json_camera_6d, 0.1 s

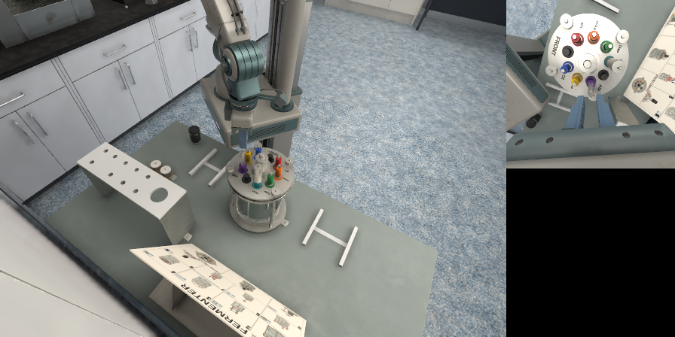R -25 -76 700, -3 64 77, -7 77 -64, 18. Base. Camera 840, 3 -64 -77
{"arm": {"position": [-0.025, -0.076, 0.700], "rotation": [0.997, 0.071, -0.025, -0.071, 0.769, -0.635], "gripper": 0.018}, "base": [0.000, 0.000, 0.000]}

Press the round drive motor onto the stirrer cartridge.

{"arm": {"position": [-0.024, -0.076, 0.700], "rotation": [0.997, 0.075, -0.023, -0.072, 0.768, -0.636], "gripper": 0.018}, "base": [-0.030, 0.000, -0.002]}
